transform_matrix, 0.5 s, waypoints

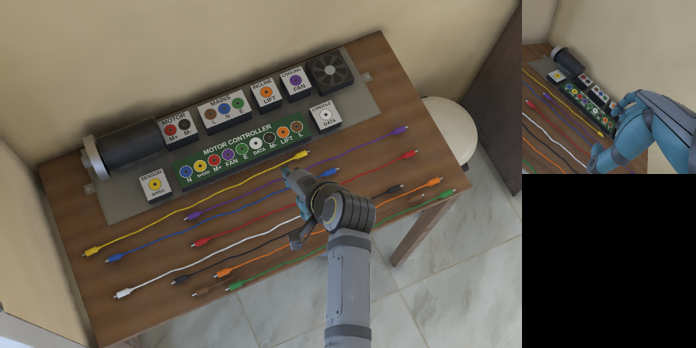R 472 -135 298, 0 8 -100, 100 0 0, 32, tips 13 8 94, 13 69 93, 5 36 62. Base. Camera 153 65 1424, 32 -14 -94, -41 -91 -1
matrix: 0.000 1.000 0.003 0.472 0.997 0.000 0.083 -0.135 0.083 0.003 -0.997 0.298; gripper: 0.032; thumb: 0.013 0.008 0.094; index: 0.013 0.069 0.093; middle: 0.005 0.036 0.062
base: 0.000 0.000 0.000

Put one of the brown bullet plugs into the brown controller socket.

matrix: 0.009 1.000 0.004 0.462 0.964 -0.010 0.266 -0.046 0.266 0.001 -0.964 0.202; gripper: 0.014; thumb: 0.013 0.018 0.090; index: 0.015 0.058 0.091
